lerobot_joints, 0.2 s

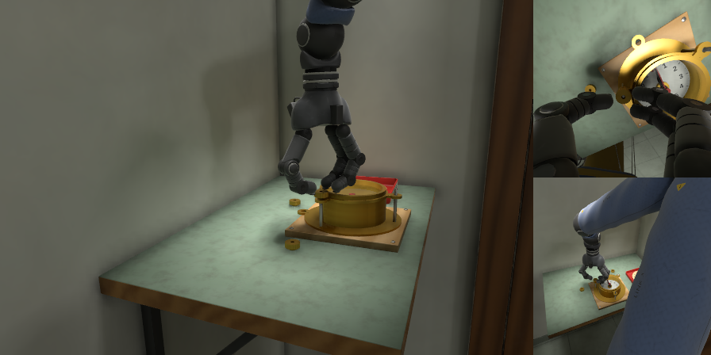R joints 138 7 -129 111 -45 35 -91, 659 63 86, 0 0 -100, 20 -98 0, 26, tips 0 -25 158, 15 24 160, -15 24 160. Torso joints 449. Base. Camera 41 374 279, 92 -31 -23, -33 -94 -3
{"j1.pos": 138.2, "j2.pos": 7.3, "j3.pos": -128.7, "j4.pos": 111.0, "j5.pos": -45.1, "j6.pos": 34.7, "j7.pos": -90.6, "grip.pos": 17, "thumb_x.pos": 0.0, "thumb_y.pos": -24.9, "thumb_z.pos": 158.4, "index_x.pos": 15.2, "index_y.pos": 23.8, "index_z.pos": 159.9, "middle_x.pos": -15.2, "middle_y.pos": 23.5, "middle_z.pos": 159.9, "t1.pos": 449.5, "forward.pos": 0.0, "left.pos": 0.0, "turn_left.pos": 0.0}

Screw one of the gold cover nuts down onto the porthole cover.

{"j1.pos": 140.3, "j2.pos": 6.0, "j3.pos": -131.9, "j4.pos": 111.4, "j5.pos": -40.2, "j6.pos": 35.3, "j7.pos": -114.0, "grip.pos": 17, "thumb_x.pos": 0.0, "thumb_y.pos": -24.5, "thumb_z.pos": 158.3, "index_x.pos": 15.2, "index_y.pos": 23.9, "index_z.pos": 159.9, "middle_x.pos": -15.2, "middle_y.pos": 23.3, "middle_z.pos": 159.9, "t1.pos": 449.4, "forward.pos": 0.0, "left.pos": -0.1, "turn_left.pos": 0.0}
